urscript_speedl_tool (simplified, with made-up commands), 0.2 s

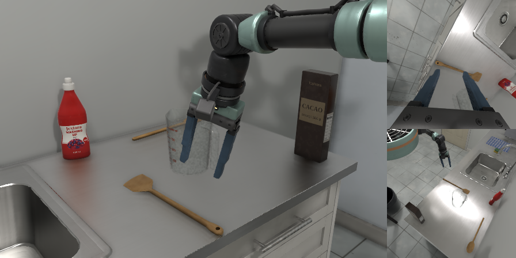R 15 294 618, -19 96 22, -88 -27 39, 58. Camera 464, 0 35 94, 100 0 0

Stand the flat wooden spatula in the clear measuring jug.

speedl(in_tool([-0.016, -0.008, 0.066, -0.11, -0.06, -0.70]), a=5)
rq_move(89)
